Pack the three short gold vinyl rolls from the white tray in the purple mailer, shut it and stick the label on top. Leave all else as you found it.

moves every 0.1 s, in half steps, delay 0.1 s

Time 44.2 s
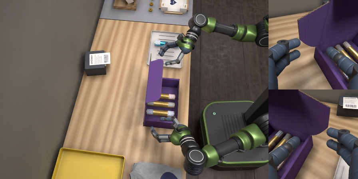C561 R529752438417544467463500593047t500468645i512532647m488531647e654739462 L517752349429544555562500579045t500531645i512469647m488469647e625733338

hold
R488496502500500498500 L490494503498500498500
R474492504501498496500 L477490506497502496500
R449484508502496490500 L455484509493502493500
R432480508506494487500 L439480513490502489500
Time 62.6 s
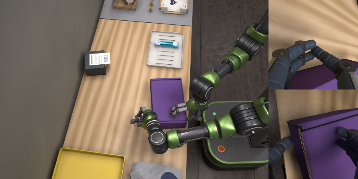C561 R547780371449585488414449505081t500451646i512548647m488550646e625731436 L496777370464579550508449586000t500505645i512496646m488497646e597718342

R507476507495494509500t500503500i500497500m500496501 L501486494
R516450510491488520500t500510499i500492500m500492500 L502474486
R520426511488484528500t500513499i500489500m500491500 L505462481
R517416522487484534500t500519498i500485499m500486499 L510454474498500502500
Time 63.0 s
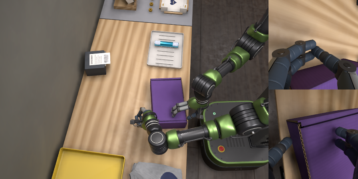C561 R547777372445582484417445503073t500455646i512545647m488546647e627732438 L496775369464579550507449586000t500505645i512496646m488497646e598719341

R501416534487486536500t500499500i500499500m500499500 L518452473499502504500
R472434559489494532500m500502500 L531460475497502509500
R443454581490504526500t500493501i500504500m500502500 L545468477496504513500
R424472598491512520500i500501500 L556474481492504517500
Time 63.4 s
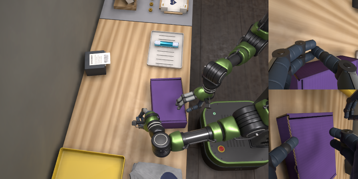C561 R548763376432568474429429502059t500462645i512538647m488539647e636736446 L498767364463578550509450586000t500505645i512496646m488497646e602721340

R418478603491514518500t500502500i500498500m500497500 L562474481492504517500
R417480606491514518500t500504500i500497500 L562474481493504519500
R418478603491514518500t500503500i500497500m500497500 L562474481492504517500
R416478604492516517500t500504500i500497500m500497500 L562474481492504517500
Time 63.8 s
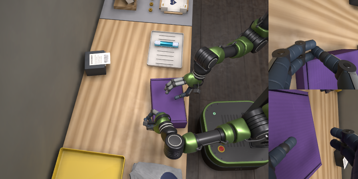C561 R534758393423559475438423510058t500462645i512537647m488538647e637737452 L508763361456576547516455588000t500505645i512496646m488497646e614729341

R416480604492516515500t500510498i500492499m500492499 L560476481492506517500
R415482604492516515500t500502500i500499500m500499500 L558476483494506517500
R414486604494514515500t500507499i500494499m500494499 L556478483494504517500
R414494600498512516500t500500501i500498501m500498501 L547482487496504513500
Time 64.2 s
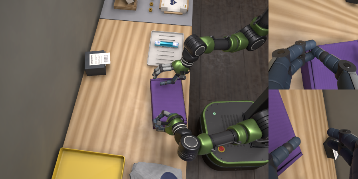C561 R519755411416550479446418519046t500469645i512532646m488532646e634737455 L518759357449573545523461589000t500505645i512496646m488497646e624733342

R412508598504508516500t500503500i500497500m500497500 L535486491495502509500
R409522595512504514500t500501501i500498501m500498501
R407532593518502513500t500504499i500497499m500497499
R408538589520500513500t500510497i500492498m500492498 L502498500
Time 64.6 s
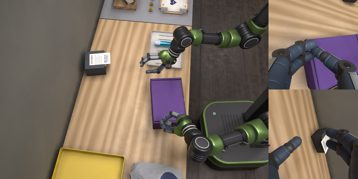C561 R503755428411542484455413521041t500471645i512530646m488530647e628735457 L524756355445571544526465590000t500505645i512496646m488497646e631735343

R408540589520500513500t500504500i500495500m500495500
R410540586522500513500 L502498500500500502500
R410540586522500513500t500501502i500497501m500497501
R413538582520500513500t500500501i500499500m500499500
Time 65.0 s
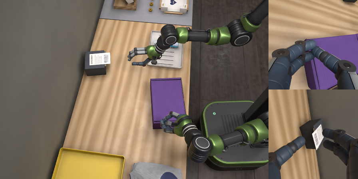C561 R487762443408537489462408510030t500476645i512524646m488524646e618732459 L524756355445571544526465590000t500505645i512496646m488497646e631735343

R422534576518498511500t500506499i500495499m500495499
R440526558513500508500t500502500i500497500m500497500
R462516540511500504500t500505499i500497500m500497500
R481508519t500499501i500500501m500499501
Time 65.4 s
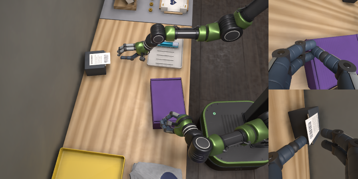C561 R472768457405531492468405500023t500480645i512520646m488521646e606726462 L524756355445571544527465590000t500505645i512496646m488497646e631736343

hold
hold
Rt500499500
hold
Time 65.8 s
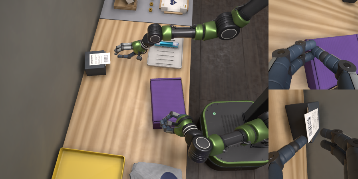C561 R470769459405531493469405497024t500479646i512521647m488520647e603725462 L524756355445571544527465590000t500505645i512496646m488497646e631736343

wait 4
R502498500
hold
hold
R494504499
R486512500t500501500i500499500m500499500
R469526499
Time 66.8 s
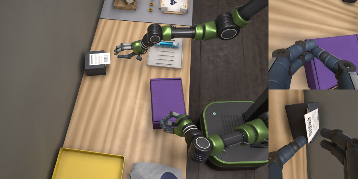C561 R469770459405531493469405498024t500479646i512521647m488520647e603724462 L524756355445571544527465590000t500505645i512496646m488497646e631736343

R458536500
R451534499t500504499i500497499m500496499
R453524499t500502500i500497500m500498500
R461512498t500503499i500497499m500497499e431440498
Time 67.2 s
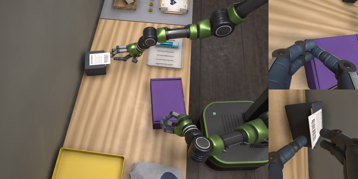C561 R463775459405531493469405498021t500481645i512519647m488518647e594718462 L524756355445571544527465590000t500505645i512496646m488497646e631736343

R471502498t500500501i500499500m500500501e441446499
R486500498500500500500m500501500
Rm500501500
hold
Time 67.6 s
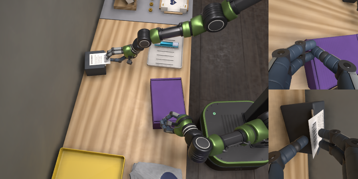C561 R456777459405531493469405498018t500482646i512517646m488517647e584709462 L524756355445571544527465590000t500505645i512496646m488497646e631736343

Rt500505499i500497500m500495500
Rt500506499i500496500
Rt500506500i500496500m500495500
Rt500505500i500496500m500495500
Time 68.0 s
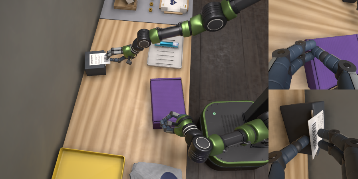C561 R456777459405531493469405498012t500485645i512515646m488514647e583709462 L524756355445571544527465590000t500505645i512496646m488497646e631736343

Rt500505500i500496500m500495500
Rt500505500i500496500m500495500
Rt500505500i500495500m500495500
Ri500495500m500498500
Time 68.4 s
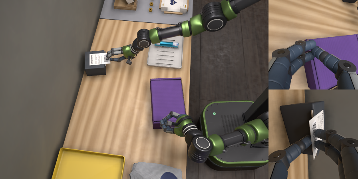C561 R456777459405531493469405498001t500491646i512511646m488509647e583709462 L524756355445571544527465590000t500505645i512496646m488497646e631736343

Ri500495500m500499499
Rt500504498i500498499m500495498
Rt500508496i500495497m500492497
Rt500512494i500493496m500490496
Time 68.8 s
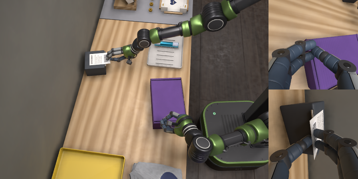C561 R456777459405531493469405498000t500492646i512508647m488509647e584709462 L524756355445571544527465590000t500505645i512496646m488497646e631736343

R502496500
R502488500
R502478500t500510495i500493497m500490496
R502464500
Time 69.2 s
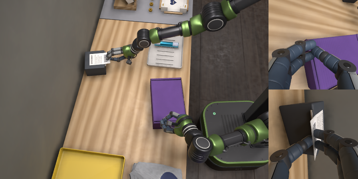C561 R456777459405531493469405497000t500494645i512508646m488508647e584709462 L524756355445571544527465590000t500505645i512496646m488497646e631736343

R504452501i500493497
R506442501
R508434501
R512430500
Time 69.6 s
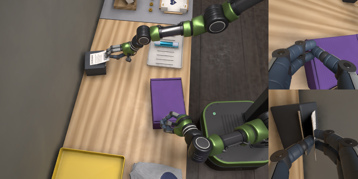C561 R456770459405531493469405497000t500495645i512508646m488507647e587713462 L524756355445571544527465590000t500505645i512496646m488497646e631736343

R514430502
R512442502
R510458502
R506474501
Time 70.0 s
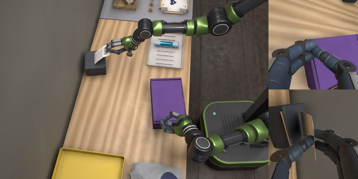C561 R458759459405531493469405498000t500495645i512508646m488507647e592717462 L524756355445571544527465590000t500505645i512496646m488497646e631736343

hold
hold
hold
R511498492
